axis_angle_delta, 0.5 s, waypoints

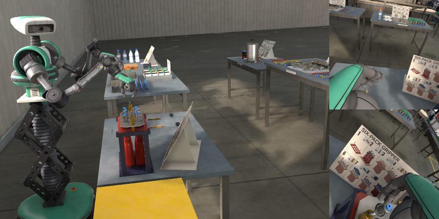R 557 -366 360, 0 0 -100, 97 -25 0, 31, tips 15 24 124, 24 70 125, 6 70 125, -10 40 66, -21 39 60. L 479 -4 469, 21 -67 -72, -95 -30 0, 96, tips 15 12 123, 21 -103 125, 4 -105 125, -12 -104 123, -28 -100 105. Base. Camera 532 -2212 799, 11 95 -28, 99 -13 -5

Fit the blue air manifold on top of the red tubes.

right position: 0.0 0.0 -0.1; rotation: -0.88 0.46 0.10 0.5; gripper: 3.1; thumb: 0.0 0.0 0.1; index: 0.0 0.0 0.0; middle: -0.1 -0.1 -0.1; ring: 0.0 0.0 -0.1; little: 0.0 0.0 0.0
left position: 2.6 3.1 -6.3; rotation: 0.93 0.14 -0.35 10.1; gripper: 7.1; thumb: 0.0 -1.5 0.1; index: 0.0 1.7 0.0; middle: 0.0 1.8 0.0; ring: 0.0 1.6 -0.1; little: 0.1 2.0 0.4
base: 0.0 0.0 0.1
